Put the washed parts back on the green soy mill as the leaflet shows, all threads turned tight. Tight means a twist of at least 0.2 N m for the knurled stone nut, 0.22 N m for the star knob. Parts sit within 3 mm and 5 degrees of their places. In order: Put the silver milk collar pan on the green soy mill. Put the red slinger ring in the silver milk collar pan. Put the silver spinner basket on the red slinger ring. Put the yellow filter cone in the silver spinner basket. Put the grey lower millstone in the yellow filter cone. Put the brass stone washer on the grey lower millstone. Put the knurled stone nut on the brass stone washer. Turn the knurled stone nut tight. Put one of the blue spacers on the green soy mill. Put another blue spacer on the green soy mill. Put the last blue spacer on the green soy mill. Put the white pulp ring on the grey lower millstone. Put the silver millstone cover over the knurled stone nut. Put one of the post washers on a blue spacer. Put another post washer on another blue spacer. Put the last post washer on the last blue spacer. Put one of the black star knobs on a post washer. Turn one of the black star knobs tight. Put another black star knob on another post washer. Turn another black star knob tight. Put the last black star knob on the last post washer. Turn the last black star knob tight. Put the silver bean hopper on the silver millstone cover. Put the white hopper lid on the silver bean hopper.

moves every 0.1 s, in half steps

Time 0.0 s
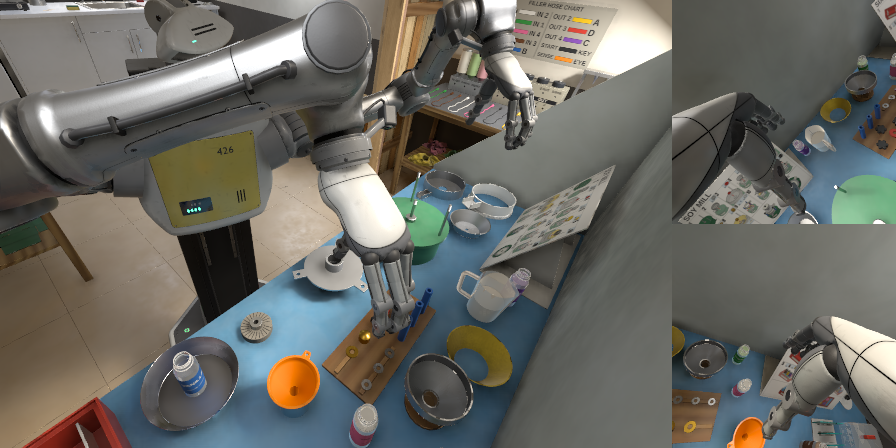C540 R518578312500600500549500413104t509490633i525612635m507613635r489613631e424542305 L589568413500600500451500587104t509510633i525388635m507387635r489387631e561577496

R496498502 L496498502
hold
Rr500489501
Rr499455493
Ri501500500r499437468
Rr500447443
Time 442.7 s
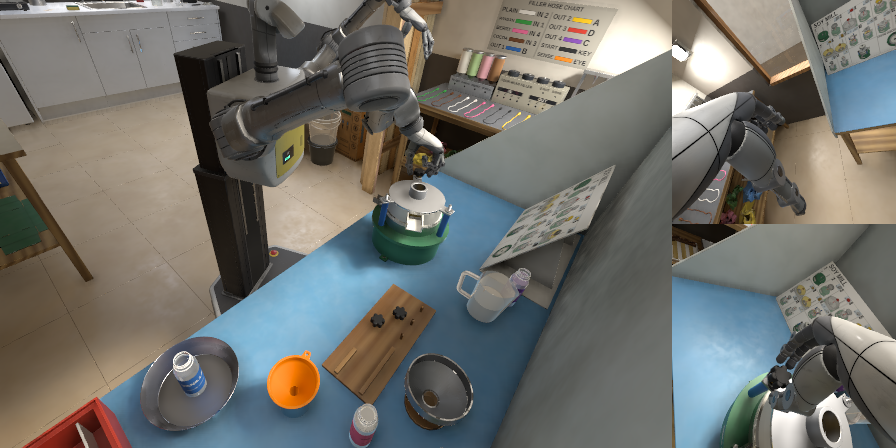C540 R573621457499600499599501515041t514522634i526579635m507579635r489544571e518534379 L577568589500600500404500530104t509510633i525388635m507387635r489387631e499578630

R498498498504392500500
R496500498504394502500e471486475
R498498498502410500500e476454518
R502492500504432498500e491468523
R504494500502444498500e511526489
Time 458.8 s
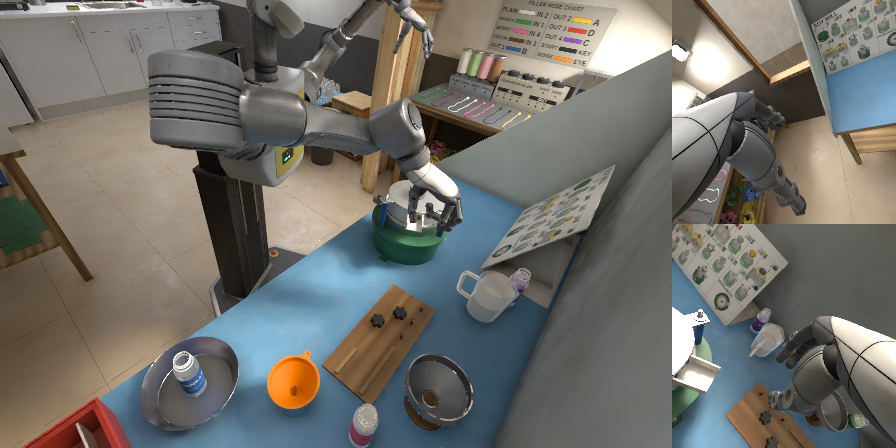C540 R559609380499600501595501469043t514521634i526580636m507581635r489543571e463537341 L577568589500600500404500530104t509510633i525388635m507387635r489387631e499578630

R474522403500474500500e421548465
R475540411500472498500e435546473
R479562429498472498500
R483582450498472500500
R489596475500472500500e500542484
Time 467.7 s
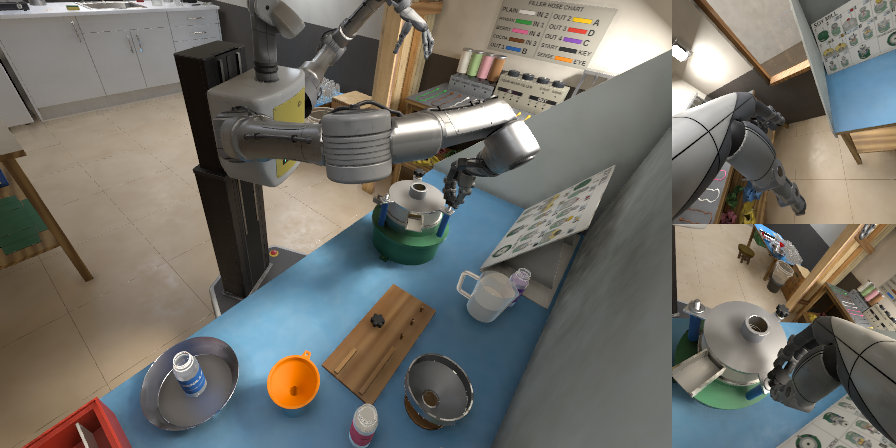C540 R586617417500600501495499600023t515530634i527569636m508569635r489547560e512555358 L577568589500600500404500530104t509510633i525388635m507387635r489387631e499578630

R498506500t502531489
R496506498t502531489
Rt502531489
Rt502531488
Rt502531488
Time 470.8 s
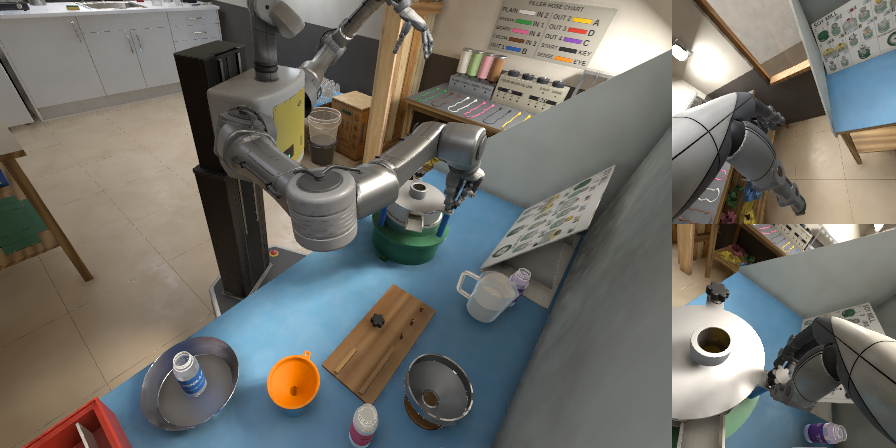C540 R586620417500600500578500562023t515531634i527569636m508570635r489547560e501574343 L577568589500600500404500529104t509510633i525388635m507387635r489387631e499578630

R494500497500604498500t503530489e498472504
R494500497500604498500t503530489
R494500497500608500500t503530489
R494500497500612500500t503530489
R494500497498614500500t503530489e573482566
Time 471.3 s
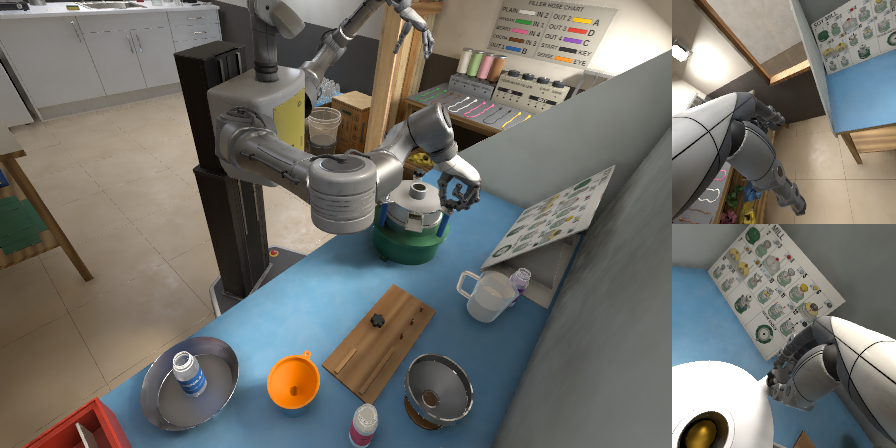C540 R586620417501600501594500466023t515531634i527569635m508570635r489547560e508570348 L578568589500600500404500530104t509510633i525388635m507387635r489387631e499578630

R494500497498614500500t503530489
R494502499498612502500t503530489e568438594
R496502500498612504500t503530489e554386614
R496502500496614504500t504530489e540370631
R494500499496616502500t504530489e531380644
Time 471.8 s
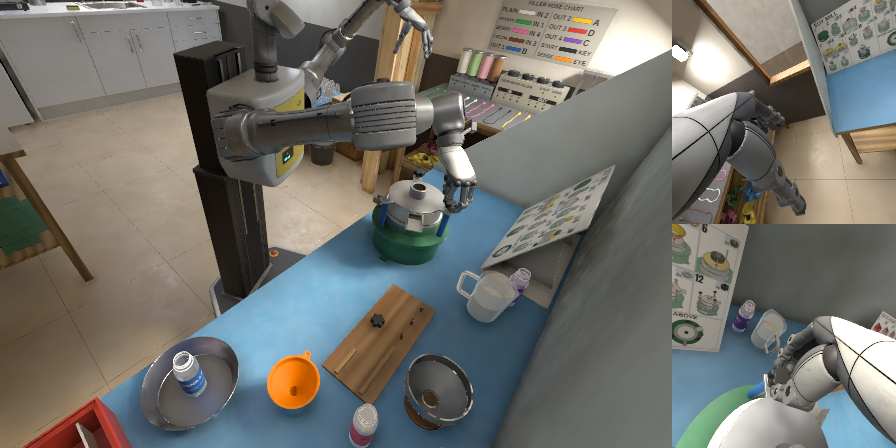C540 R586620417500600500517500401022t515531634i526569635m508570635r489547560e524550374 L577568589500600500404500530104t509510633i525388635m507387635r489387631e499578630

R494500497498616502500t504530489e522398653
R494500497498608502500t504530489e516426651
R496498498498588500500t504530489e513460620
R496498498498562500500t504531489e512488580
R496498498500532500500t504531488
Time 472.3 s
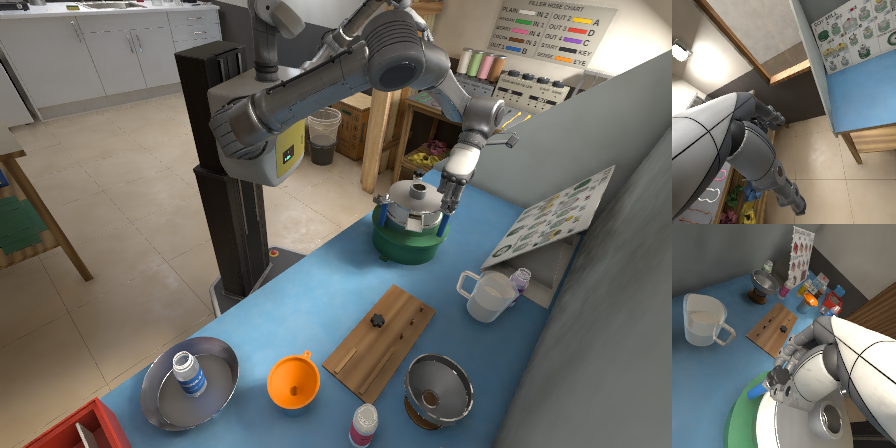C540 R586620417499600499441499419023t515530634i526568635m508569635r489547560e528533406 L578568589500600500404500530104t509510633i525388635m507387635r489387631e499577630

R496500498500510500500t504531488i496481493
Rt504531488
Rt504531488
Rt503523493i498487495m499491496
Rt501507499i500496499m500497499
Rt500499500i501500500m500501500
Ri500501500
Rm500501500
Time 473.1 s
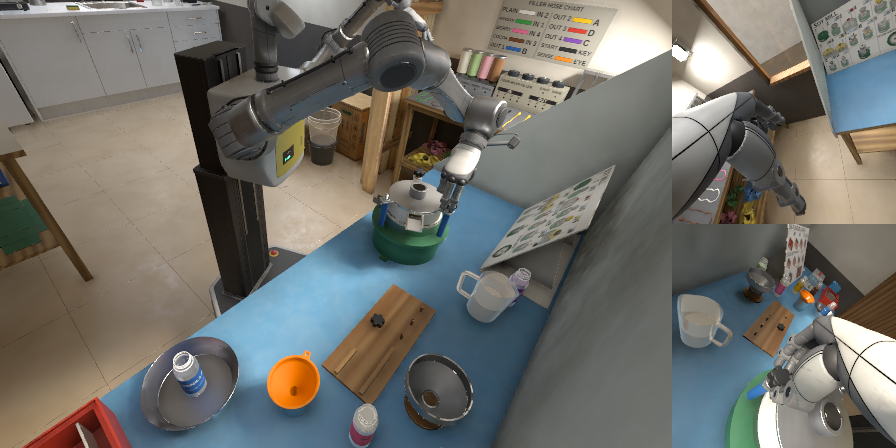C540 R585620417499600499440499420027t515527634i526570635m508570635r489547560e528533407 L577568589500600500404500530104t509510633i525388635m507387635r489387631e499578630

Rt500500499i499501500m500501500
R498498498t500498500i500503500m500503500
Rt499494500i500508500m500507500r500498503
Rt499493500i500508500m500508500r500497507
Rt499496500m499505500r500497507
Rt500499500r500499506
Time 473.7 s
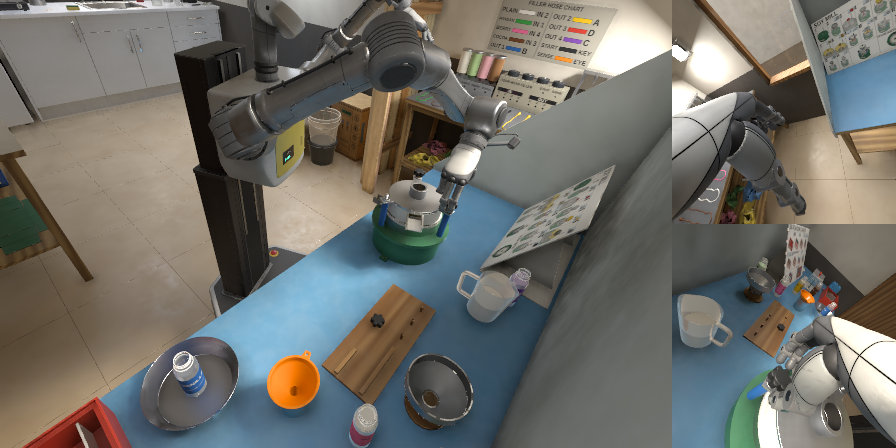C540 R586620417499600499440499420042t514521634i526579635m507579635r489544566e528533407 L577568589500600500404500530104t509510633i525388635m507387635r489387631e499578630

Rt500501500r500500504
R496498500500496500500r500500503
R496498498500474500500
R498498498500448498500r500500501e485480490
R498498498500420498500
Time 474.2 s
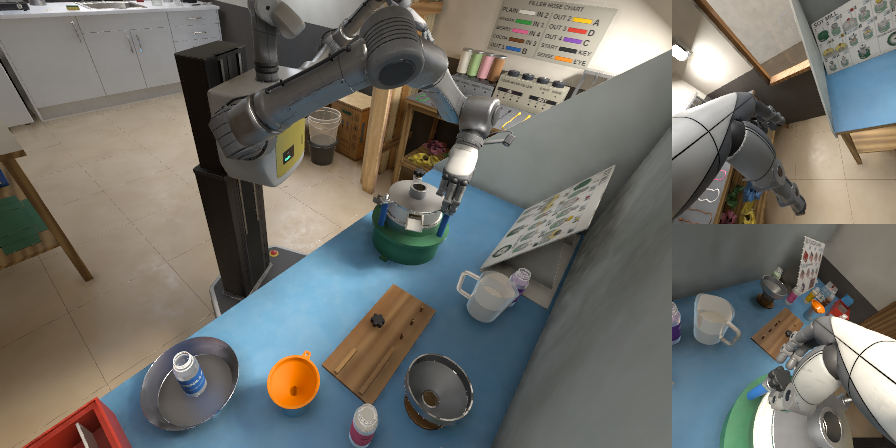C540 R586620417499600499457499410041t514522634i526579635m507579635r489543571e526530405 L578568589500600500404500530104t509510633i525388635m507387635r489387631e499578630

R498498498500400500500
R496498498500390500500e458470439
R498498498502388498500
R498498498502388500500
R496500498502388500500e448504400
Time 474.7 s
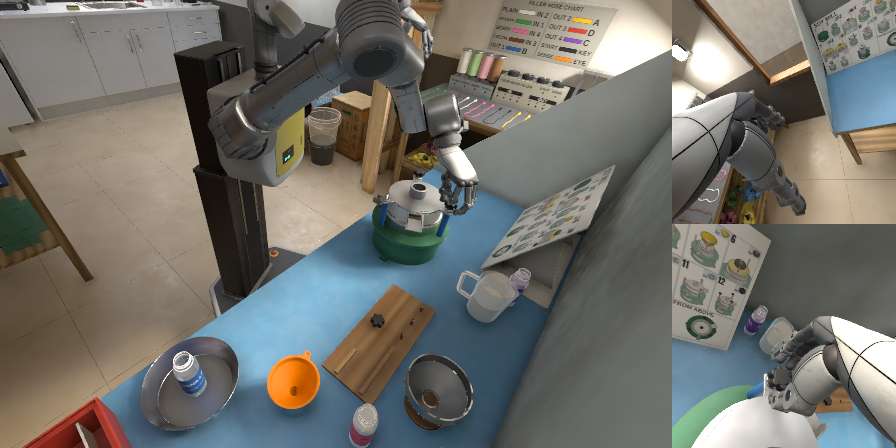C540 R586620416499600499553499415041t514522634i526579635m507579635r489543571e514524387 L577568589500600500404500530104t509510633i525388635m507387635r489387631e499577630

R498500500502388498500
R498498500502388498500e445530396
R496498498502388500500
R496500498502394500500e455526429
R498498498504416498500
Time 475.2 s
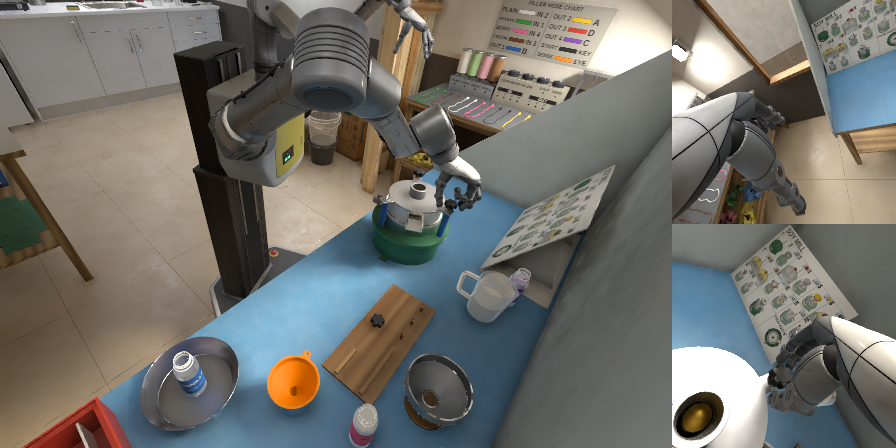C540 R586620417499600498600501503041t514522634i526579635m507579635r489543571e500529364 L577568589500600500404500530104t509510633i525388635m507387635r489387631e499578630

R500498498504440498500
R498498498502450500500e494476517
R498498498502452500500
R500496496502454498500e506482523
R500498498500456498500e507536473
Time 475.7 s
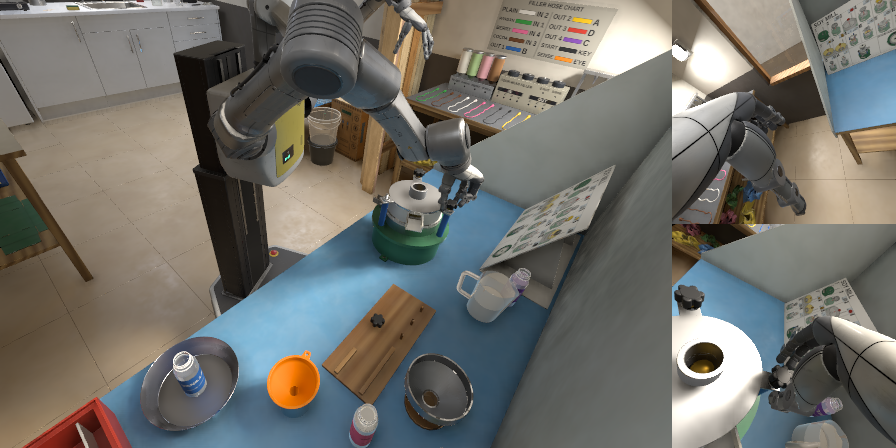C540 R586620417500600500585500552041t514522634i526579635m507579635r489543571e498525366 L577568589500600500404500530104t509510633i525388635m507387635r489387631e499578630

R498500498500456500500
R496500496500454502500
R496498498500452500500
R496498500500438500500e527580471
R496498502498418500500
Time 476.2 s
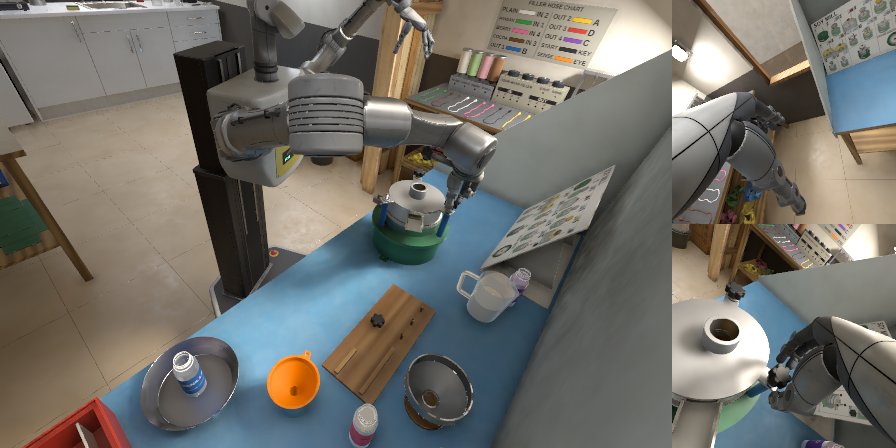C540 R586620417501600500553500585041t514522634i526579635m507579635r489543571e501545353 L577568589500600500404500530104t509510633i525388635m507387635r489387631e499578630

R496500502500400502500
R496500498500390502500e579580535
R496500498500398502500
R496500500500420502500e562532555
R496500500500448502500t500503500i500497500m500497500
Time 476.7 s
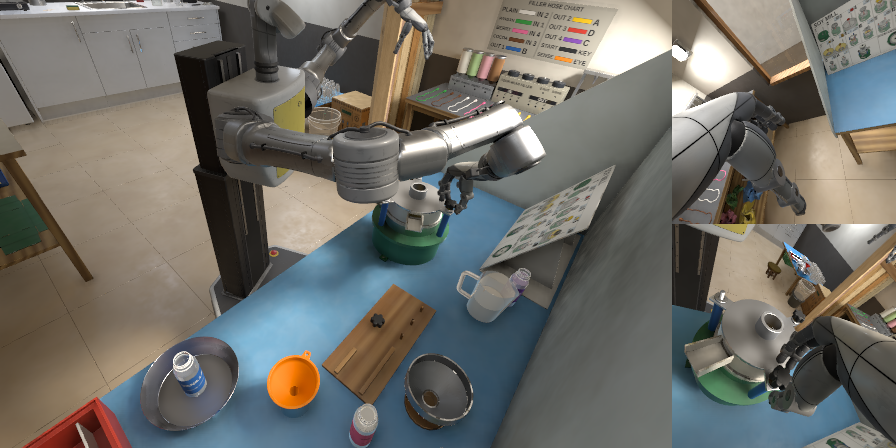C540 R586620417501600501467499594041t514522634i526579635m507579635r489543571e518563360 L578568589500600500404500530104t509510633i525388635m507387635r489387631e499578630

R498498500498476500500t501504500i500495500m500495500
Rt501504500i500495500m500495500
Rt501504500i500495500m500495500
Ri500495500m500495500
Rt500503500i500495500m500495500
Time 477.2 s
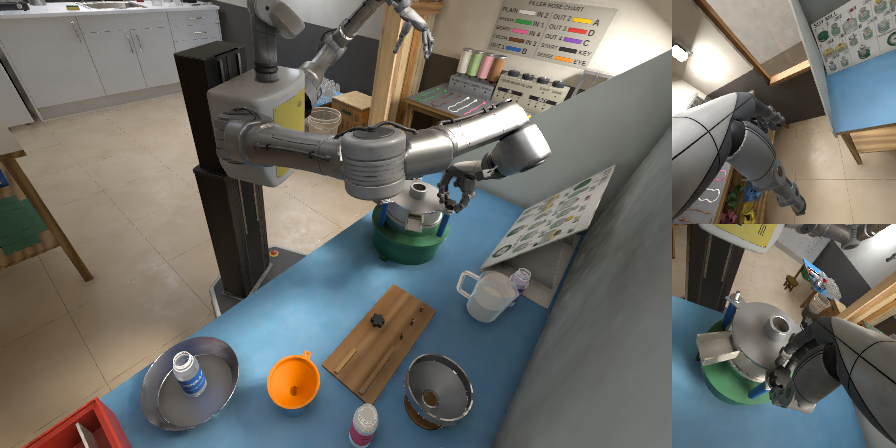C540 R586620417500600501457500590029t515527634i526572635m507572636r489543571e520564362 L577568589500600500404500530104t509510633i525388635m507387635r489387631e499578630

Rt500503500i500495500m500500499
Rt500499500i500499500m500499499
Rt501511497i499495498m500494497r500500499
Rt502522493i498489496m500487496r500500497
Rt502522494i498488496
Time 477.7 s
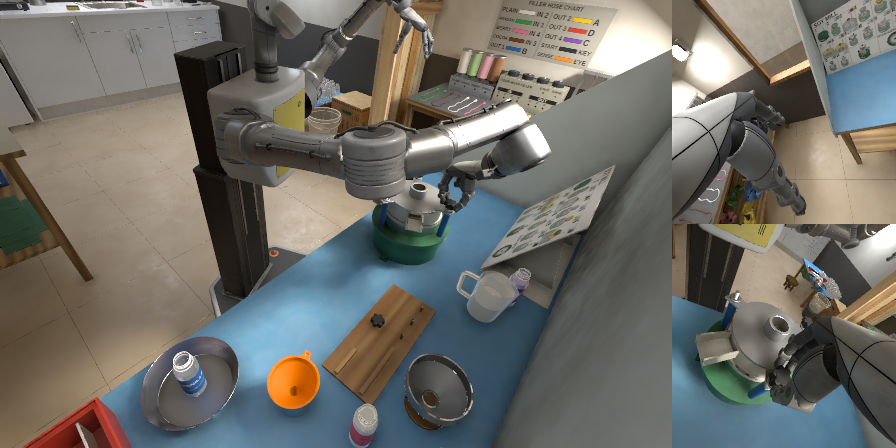C540 R586620417500600500457500590024t515530633i526570635m507571635r489544569e521564363 L577568589500600500404500530104t509510633i525388635m507387635r489387631e499578630

Rt502522494m499488496r500500497
R496498498500510500500t502524492i498486496m499487495r500500497
R496498498500532500500t502525492r500500497
R496498498500560500500t502527491i498485495m499486494r500500497e460478463
R498498498500590500500t502529489i497484494m499485493r500501497
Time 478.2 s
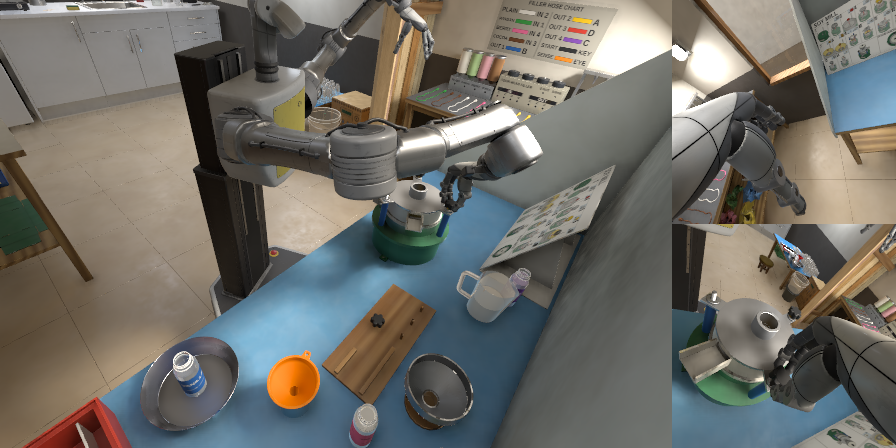C540 R586620417500600500488500599023t515530634i526569635m506570635r489544565e516561358 L578568589500600500404500530104t509510633i525388635m507387635r489387631e499578630

R498500496500606500500t502529489r500501497e430442458
R498500496500606498500t502528490m500485494r500501497
R498498496500598498500t502528490r500501498e444410500
R498498498502576498500t502528490
R498500498502556498500t502528490r500502499e478420536
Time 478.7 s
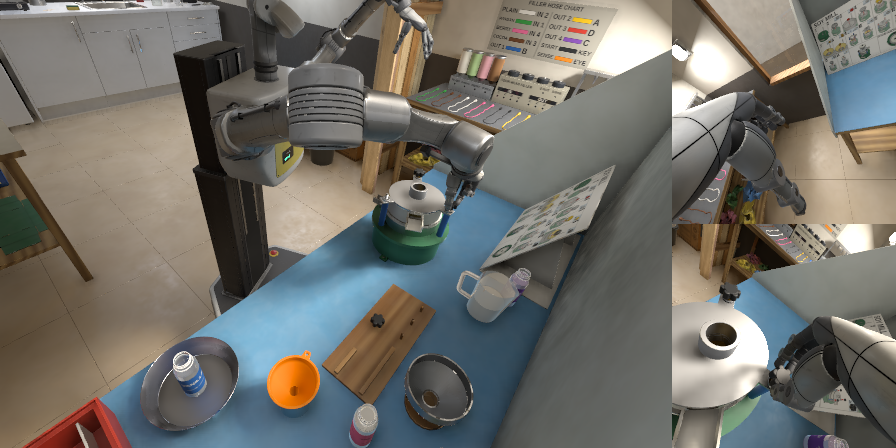C540 R586620417500600500567500574023t515531634i526570635m507570635r489545561e500541355 L577568589500600500404500529104t509510633i525388635m507387635r489387631e499577630

R498500496500548498500t502528490
R498498496498548498500t502528490e493416566
R496498496498550500500t502528490e494452540
R494500495500550500500t502528490e497508490
R496500496500552498500t501528489e502546458
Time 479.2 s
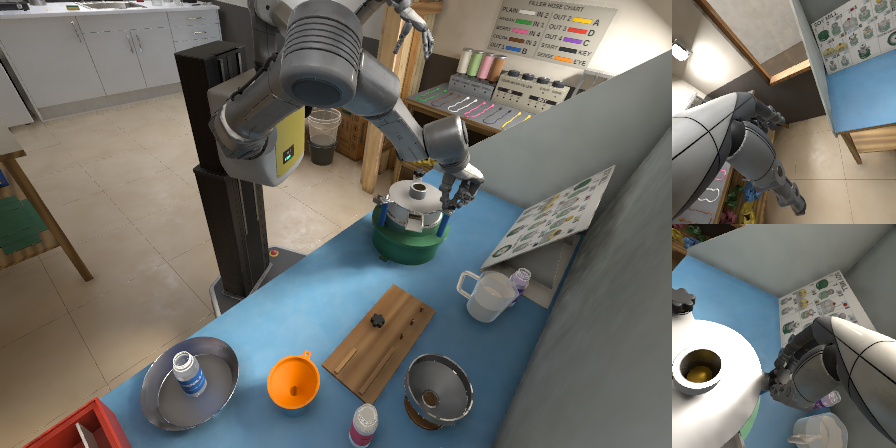C540 R586620417500600500593501537023t515531634i526570635m507570635r489547560e498528363 L578568589500600500404500530104t509510633i525388635m507387635r489387631e499577630

R496498496500554498500t501528489e510548467
R496498496500564498500t501528489i498484495
R496500496500586500500t501527490m499484493
R496500496500604500500t501527490i497484495e551480564
R496498496498612500500t501527490
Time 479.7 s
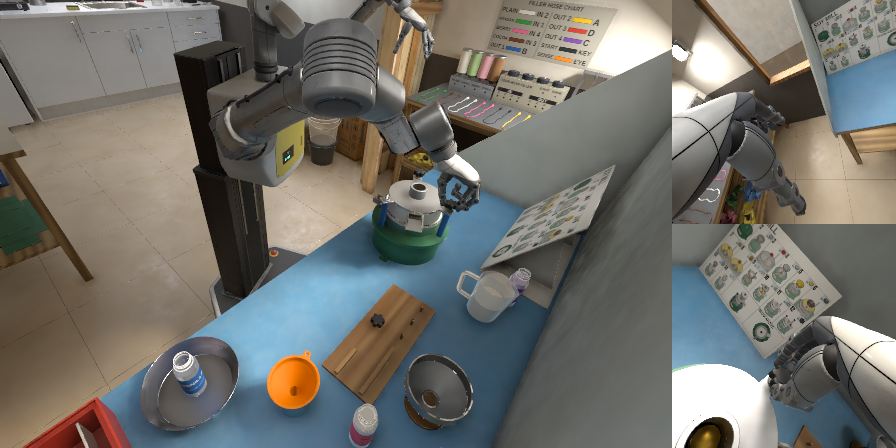C540 R586620417500600501592500461023t515531633i526570635m506570635r489547560e504532365 L577568589500600500404500530104t509510633i525388635m507387635r489387631e499578630

R496498496498612502500t501527490e563472603
R496500496498612502500t501528490
R496498496498612500500t501528490e557492607
R494498495498612500500t501529490
R494498497498612502500t501529489m500486494e548508598
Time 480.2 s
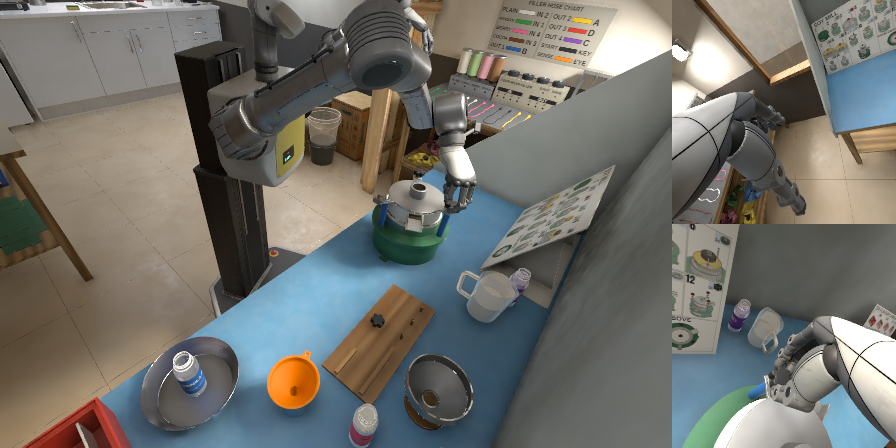C540 R586620417500600500511500401023t515530634i526568635m506569635r489547560e519528391 L578568589500600500404500530104t509510633i525388635m507387635r489387631e499578630

R494498497500610502500t501530489i498486495
R494498497498602500500t501530489
R494498499498580500500t501530489e531530546
R496498498500554502500t501530489e520516540
R496498498500526502500t501530489
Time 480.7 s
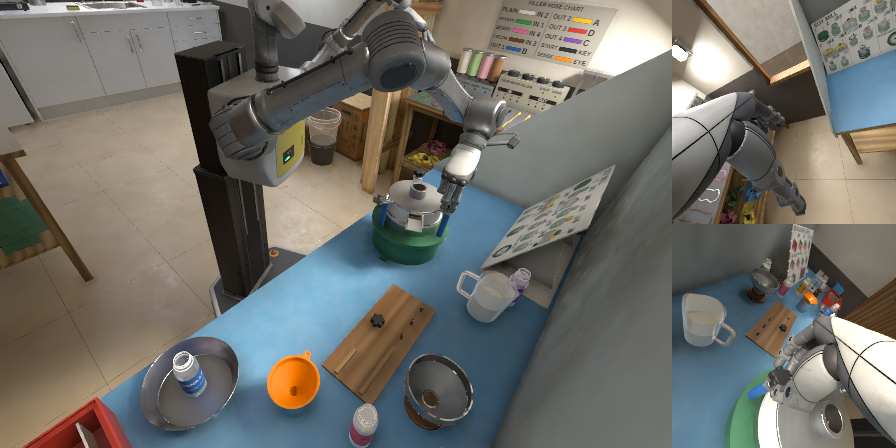C540 R586620417499600500440500420023t515530634i526568635m507569635r489547560e528533406 L578568589500600500404500530104t509510633i525388635m507387635r489387631e499578630

R496498498500506500500t501530489
R496498498t501530489
Rt501530489
Rt500518495i498492498m500492497
Rt500503500i500499500m500498500
Rt500499500i500501500m500501500
hold
Rt500500499i500501499m500501499
Ri500501500
Rt500497500i500504500m500504500
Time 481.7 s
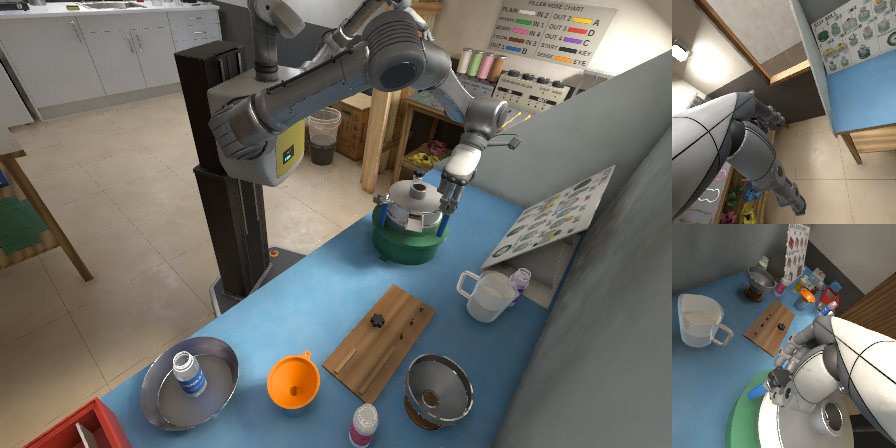C540 R586620417499600500440500420028t515527634i527570635m507571635r489547560e528533407 L577568589500600500404500530104t509510633i525388635m507387635r489387631e499578630

Rt499493500i500508500m500508500r500498504
Rt499493500i499507500r500499505
Rt500497500i499505500m500504500r500499506
Rt500501500r500499506
hold
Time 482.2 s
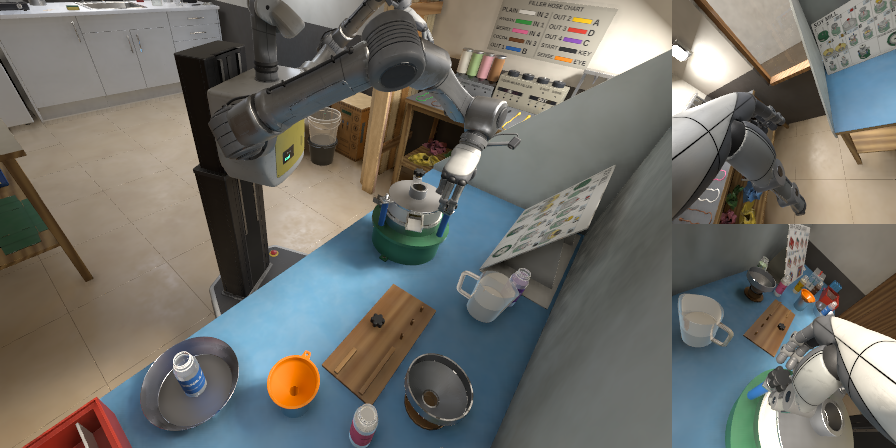C540 R586620417499600500440500420042t514521634i526579635m507579635r489545567e528533407 L577568589500600500404500530104t509510633i525388635m507387635r489387631e499577630

R498500500500492500500r500498504
R498500498500470500500r500499502
R496498498500444500500
R496496498500416498500e471468473
R498496498500398498500
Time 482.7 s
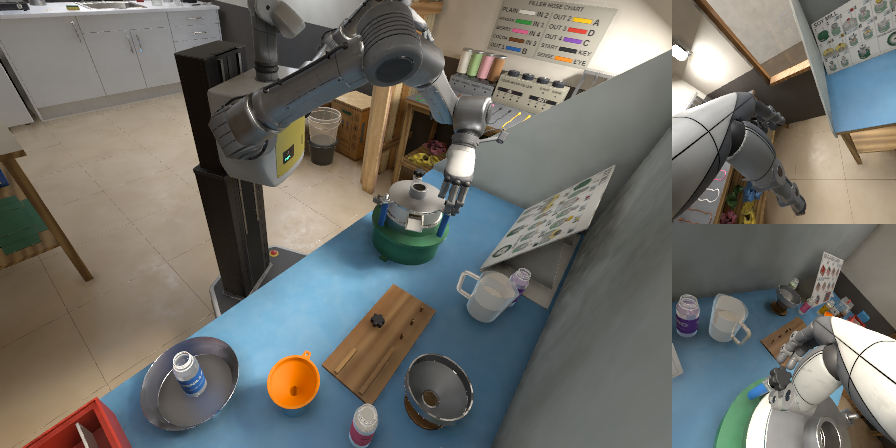C540 R586620416499600500476500403041t514522634i526579635m507579635r489543571e524528403 L578568589500600500404500530104t509510633i525388635m507387635r489387631e499578630

R496498500500392500500
R498498500502390500500
R498500498502388498500e451492410
R498500498502388498500
R496498500502390498500
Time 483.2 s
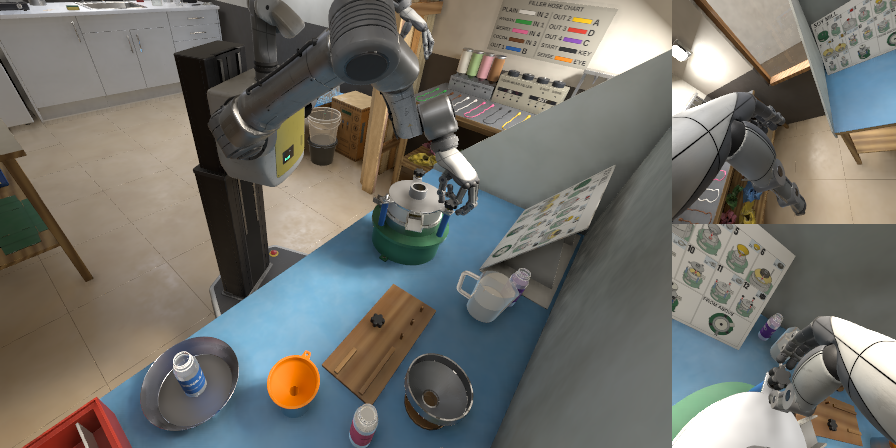C540 R586620417499600499571500430041t514522634i526579635m507579635r489543571e511524381 L577568589500600500404500530104t509510633i525388635m507387635r489387631e499577630

R496498500502390500500e447530398
R496500498502390500500
R498498498502396498500e455526433
R498498498504412498500
R496498498504426500500e484484500
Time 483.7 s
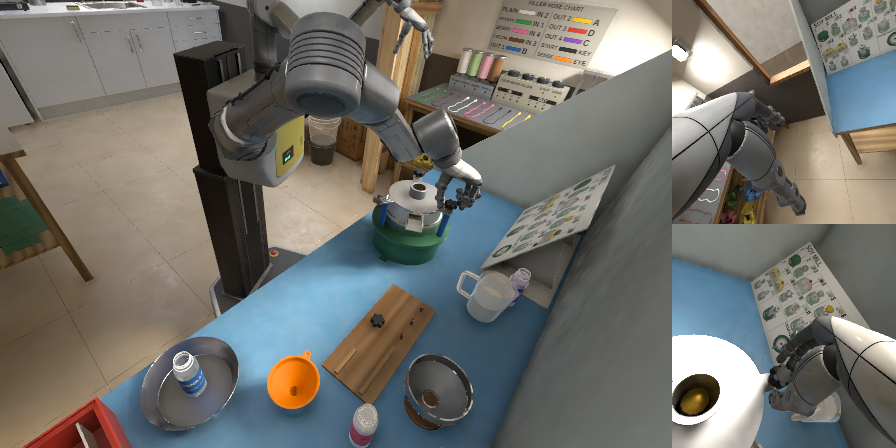C540 R586621417500600499598501519041t514522634i526579635m507579635r489543571e499530362 L577568589500600500404500530104t509510633i525388635m507387635r489387631e499578630

R498498498502434500500
R502496496502442498500e505478525
R502496498500450498500e509532477
R498498498500454500500
R494500495500454500500
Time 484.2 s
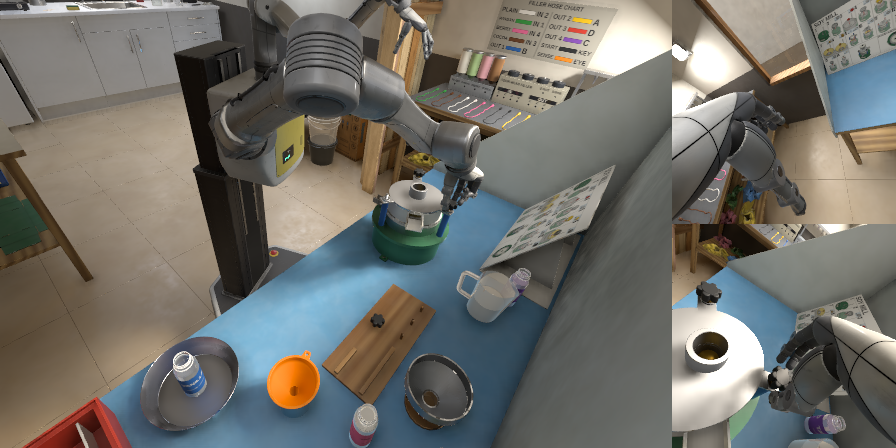C540 R586620417500600499575500566041t514522634i526579635m507579635r489543571e499533359 L577568589500600500404500530104t509510633i525388635m507387635r489387631e499577630

R496500496500442500500
R496498500500422500500
R496498502500404502500e557598494
R496500500500394502500
R498500500502396502500e576564544
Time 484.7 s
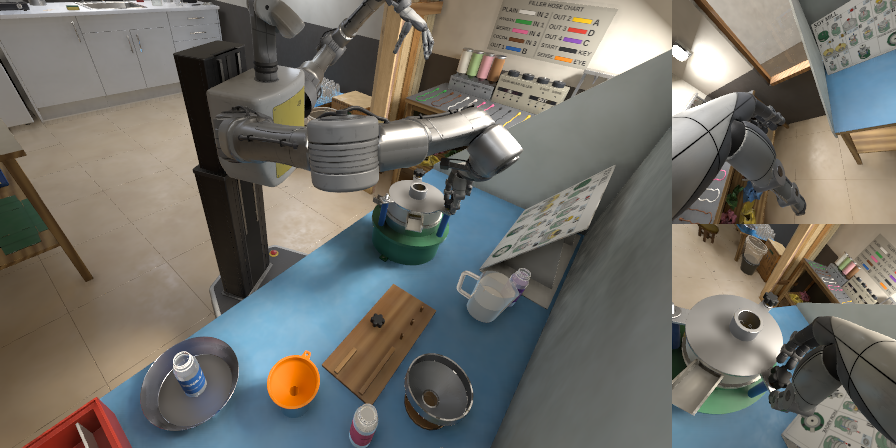C540 R586620417501600500508500600041t514522634i526579635m507579635r489543571e509557354 L577568589500600500404500529104t509510633i525388635m507387635r489387631e499578630

R496500500502418502500
R496498500500442502500t500501500i500499500m500499500
R496500498498470502500t501504500i500496500m500496500
hold
Ri500496500m500496500
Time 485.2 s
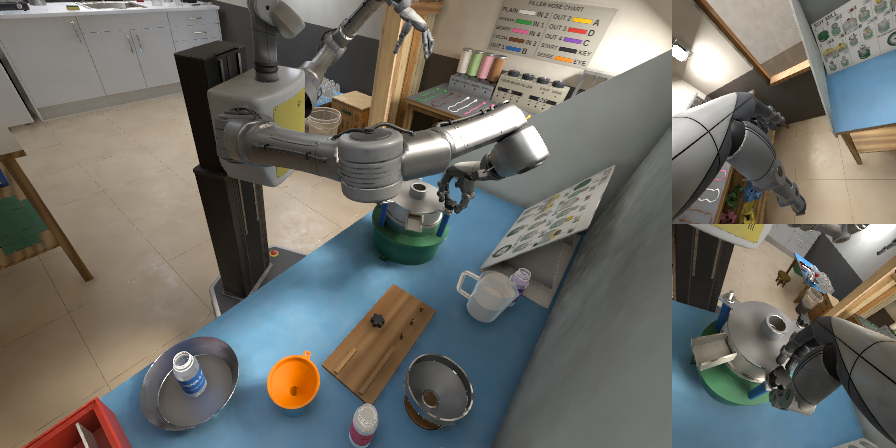C540 R586620417500600501463499593034t514525634i526576635m507576635r489543571e519564361 L577568589500600500404500530104t509510633i525388635m507387635r489387631e499578630

Rt500503500i500496500m500496500
Rm500496501
Rt500503500i500496500m500496500
Rt500503500i500496500m500501500
Rt500500501i500496500
Rt500506499m500495499
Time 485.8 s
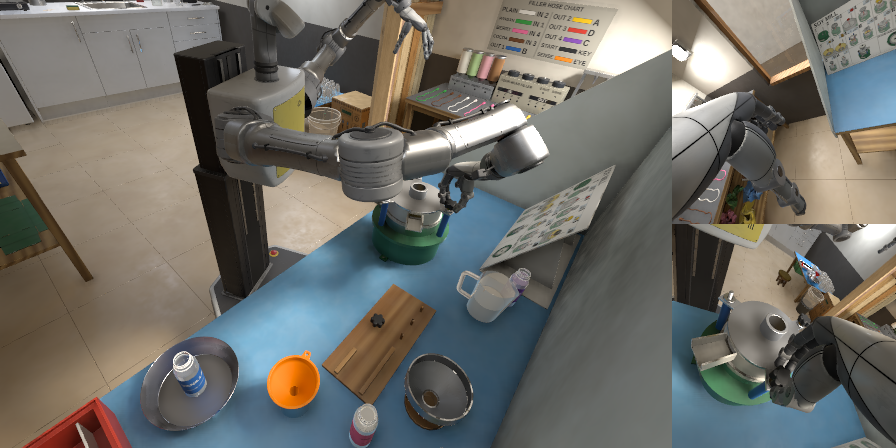C540 R586620417500600501464499593028t515528634i526571636m507573635r489543571e519564361 L577568589500600500404500530104t509510633i525388635m507387635r489387631e499578630

Rt501518495i499492498m500489497r500500497
Rt501518495i498492497
R496498498500508500500t502520494i498490497m499489496r500500497
R496498498500528500500t502521494i498490497r500500497e483486486
R498498498498552498500t502522493i499489497m500489496r500500497
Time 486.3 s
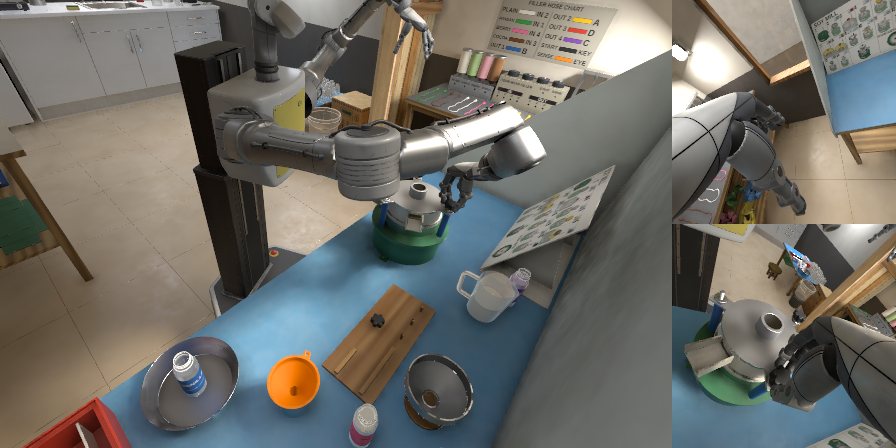C540 R586620417500600500478500597024t515531634i525570635m506571635r489544567e517562359 L578568589500600500404500530104t509510633i525388635m507387635r489387631e499578630

R498498498498582498500t502525491i498487496m500487495r500500497
R498498498500600498500t502528490i498486495m500486494r500501497e432444461
R498498496502602498500t502528489i497485495m499485494r500501497
R498500496500598498500t502528489r500501497e447406506
R498498498500580498500t502528490r500501498
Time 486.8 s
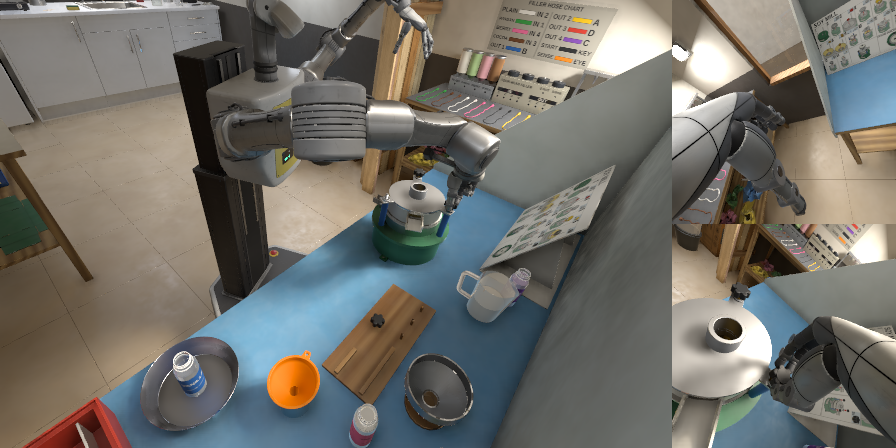C540 R586620417500600499560501580023t515531633i525570635m506571635r489545562e502545353 L577568589500600500404500529104t509510633i525388635m507387635r489387631e499578630

R498498498502562498500t502528490i498485495e479410544
R498498496500552498500t502528489r500501499
R498498496500550498500t502526491i498486496m500487495r500501499e492430555
R496500496500554500500t502526490i498486495m500486494e495486510
R496500496500564500500t502528489i498485495e502540466
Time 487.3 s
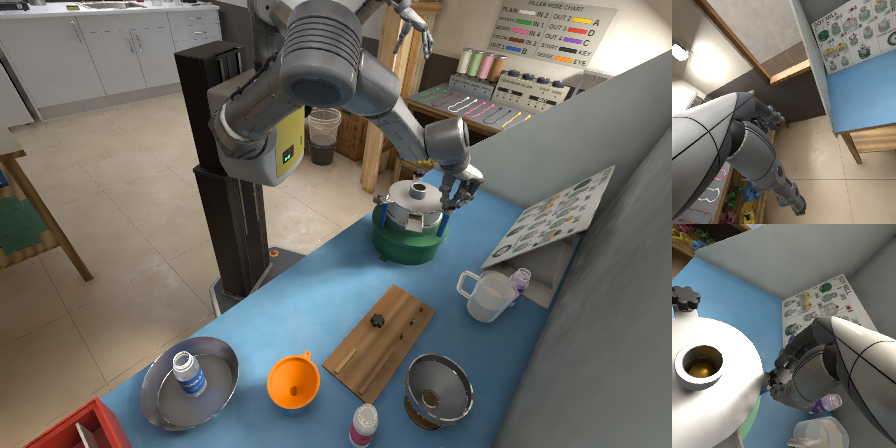C540 R586621417499600500592501539023t515531633i526570635m507571635r489546560e498528363 L578568589500600500404500530104t509510633i525388635m507387635r489387631e499577630

R496500496500572498500t502528490e512552465
R496498496500582498500t502528490m499485494
R498498496500598500500t501527490
R498498496498608500500t501527490e555478570
R496498496498610500500t501528490
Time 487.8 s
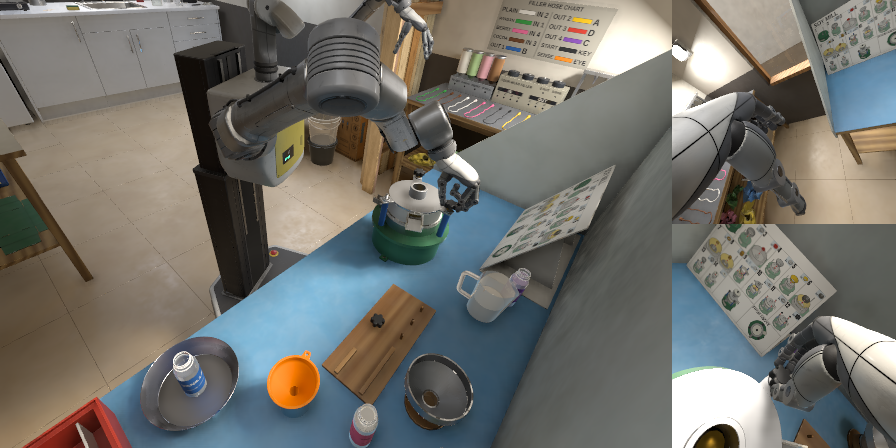C540 R586620417500600500589500454023t515531633i526570635m506570635r489546560e505532366 L577568589500600500404500529104t509510633i525388635m507387635r489387631e499578630

R496498496498610500500t501528489e559474603
R496498496500610500500t501528489
R496498496500610500500t501528489m500486494e557494603
R494498495498610502500t502529489
R494498497498610502500t502530489i498487496e548510596
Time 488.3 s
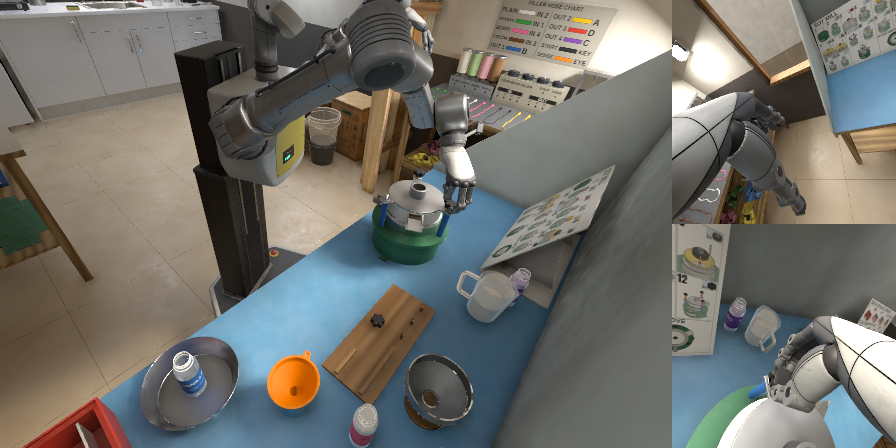C540 R586621417500600500505500400023t515530634i526569635m507569635r489546560e520528391 L578568589500600500404500529104t509510633i525388635m507387635r489387631e499577630

R494498497500610502500t502530489m499488495
R494498497500598500500t502530489
R494498497500574502500t502530489e527526545
R496498498500546502500t502530489
Rt502530489
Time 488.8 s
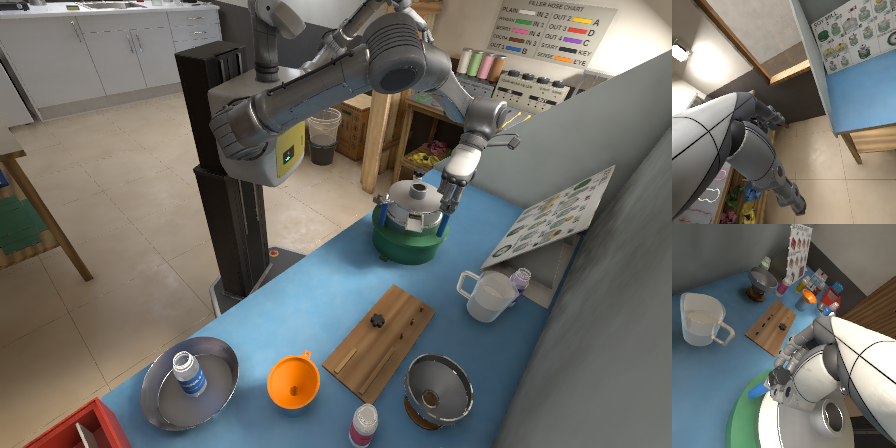C540 R586621417499600500440500420023t515530634i526569635m506569635r489546560e528533405 L578568589500600500404500530104t509510633i525388635m507387635r489387631e499578630

R496498498500504500500t502530489
Rt501527490i497489496m500489495
Rt502530489i497487496m500487495
Rt500516496i499493498m500493498
Rt500499500i501500500m499500500
hold
Ri500501500m500501500
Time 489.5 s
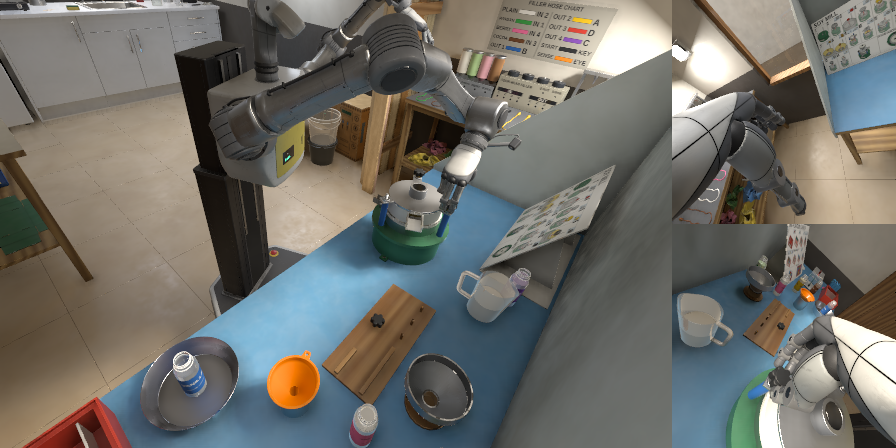C540 R586620417499600500439500421026t515528634i527570635m506570635r489546560e528534406 L577568589500600500404500530104t509510633i525388635m507387635r489387631e499578630

Rt500500499
Ri500501500m500502500
Rt499496500i500505500m500505500r500500501
Rt499494501i500508500m500507500r500498505
Rt499494501i499507500m500506500r500499506
Rt500498500r500499506
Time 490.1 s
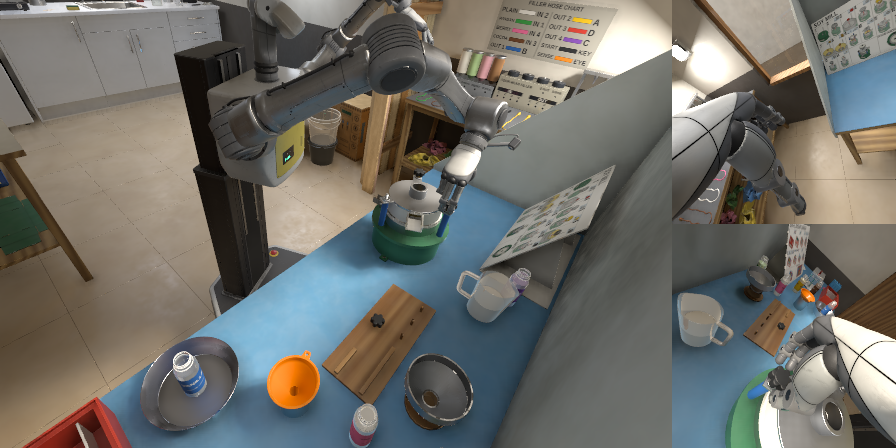C540 R586621417499600500440500420040t514522634i526578635m506578635r489545565e528534406 L577568589500600500404500530104t509510633i525388635m507387635r489387631e499578630

Rr500499506
Rt500501500
R496498500500486500500r500499503e499494508
R496498498500464500500
R498498498500438498500
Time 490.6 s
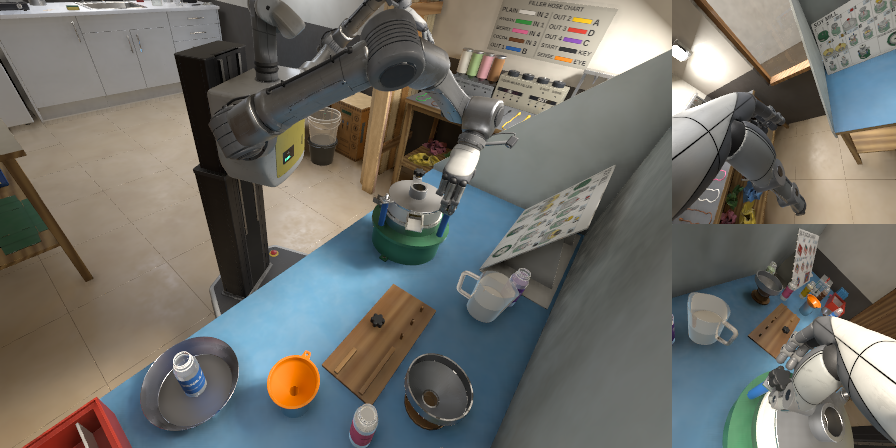C540 R586620416499600500450499413041t514522634i526579635m506579635r489543571e527532405 L578568589500600500404500530104t509510633i525388635m507387635r489387631e499578630

R498498498500412498500
R498498498500396498500
R496498500500390500500e458474437
R496498500500390500500
R498498500502390498500e452496408
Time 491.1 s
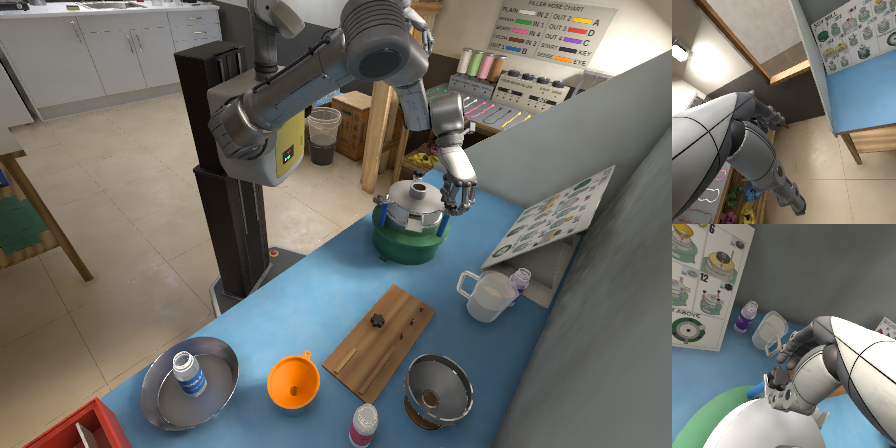C540 R586620416499600499541499409041t514522634i526579635m506579635r489543571e516525390 L577568589500600500404500530104t509510633i525388635m507387635r489387631e499577630

R498500500502390498500
R496500498502390500500e447522396
R496500498502390500500
R498498498504390498500e447532412
R498498498504398498500
